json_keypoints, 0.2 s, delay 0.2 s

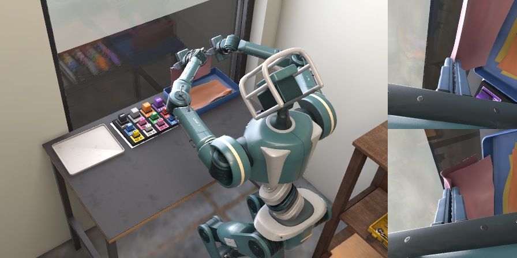R 714 -206 169, 74 2 -67, -67 -1 -74, 2. L 705 -14 171, 74 3 -67, -67 -2 -74, 2. Base. Camera -753 961 1493, 57 -43 -70, -57 -82 3
{"right": {"points": [624.9, -208.9, 249.6, 721.1, -206.3, 177.0, 706.1, -206.6, 160.6]}, "left": {"points": [616.1, -17.4, 251.7, 697.1, -14.4, 162.5, 712.2, -13.9, 179.0]}, "base": [0.0, 0.0, 0.000]}

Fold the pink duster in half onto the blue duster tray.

{"right": {"points": [623.8, -208.7, 235.2, 719.2, -205.2, 161.8, 705.7, -205.6, 147.0]}, "left": {"points": [615.8, -18.2, 236.4, 698.4, -14.4, 148.8, 711.7, -13.9, 163.7]}, "base": [0.0, 0.2, 0.000]}
